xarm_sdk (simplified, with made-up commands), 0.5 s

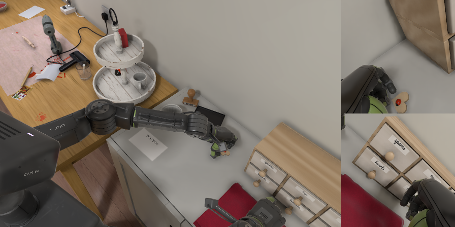R 376 -429 912, 21 -13 -97, 94 -24 24, 26, tips 16 18 107, 16 75 108, 6 43 74, -10 40 66, -22 39 59. L 565 -235 839, -6 -17 -98, -93 37 -1, 23, tips 17 -20 106, 16 -74 108, 6 -44 74, -10 -40 66, -21 -39 60. Camera 29 -353 1667, 54 36 -76, 55 -83 0
right.set_servo_cartesian([376.2, -428.6, 912.4, 166.3, 4.3, 74.7])
right.set_gripper_position(231)
right.move_thumb(16.4, 18.3, 106.5)
right.move_index(16.3, 75.5, 107.9)
right.move_middle(6.0, 43.1, 74.2)
right.move_ring(-9.6, 40.3, 66.2)
right.move_little(-21.6, 39.3, 59.3)
left.set_servo_cartesian([565.2, -235.2, 838.8, -179.3, -10.6, -112.2])
left.set_gripper_position(206)
left.move_thumb(16.5, -20.3, 106.2)
left.move_index(16.4, -73.6, 107.9)
left.move_middle(6.0, -43.6, 74.1)
left.move_ring(-10.1, -40.4, 65.8)
left.move_little(-21.0, -39.0, 59.9)

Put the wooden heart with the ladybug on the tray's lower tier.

right.set_servo_cartesian([376.4, -428.6, 912.3, 166.3, 4.3, 74.7])
right.set_gripper_position(232)
right.move_thumb(16.4, 18.1, 107.3)
right.move_middle(6.0, 43.2, 74.3)
right.move_ring(-10.0, 40.5, 65.9)
right.move_little(-21.5, 39.3, 59.3)
left.set_servo_cartesian([564.4, -237.2, 838.5, -179.8, -10.2, -111.7])
left.set_gripper_position(139)
left.move_thumb(17.3, -25.3, 106.1)
left.move_index(17.4, -68.6, 107.9)
left.move_middle(6.0, -43.6, 73.3)
left.move_ring(-10.2, -40.3, 65.9)
left.move_little(-20.6, -39.1, 59.9)
